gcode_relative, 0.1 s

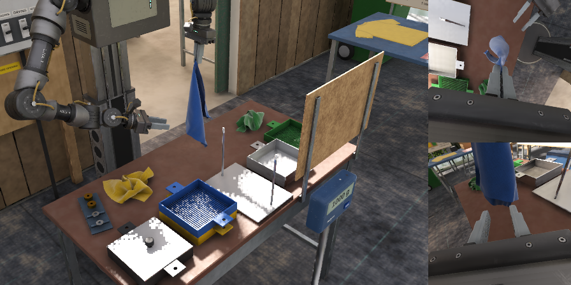R 348 -62 154, 43 85 -30, 89 -45 2, 36. L 412 59 401, 0 -14 -99, -100 0 0, 2. Base. Camera 1512 -998 1049, -58 60 -55, 72 70 1

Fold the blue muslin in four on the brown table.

T1 G91 G1 X-6.8 Y-2.7 Z-5.4 A2.7 B-1.0 C-1.9 S36.0
T2 G91 G1 X0.0 Y0.0 Z0.0 A0.0 B0.0 C0.0 S0.3
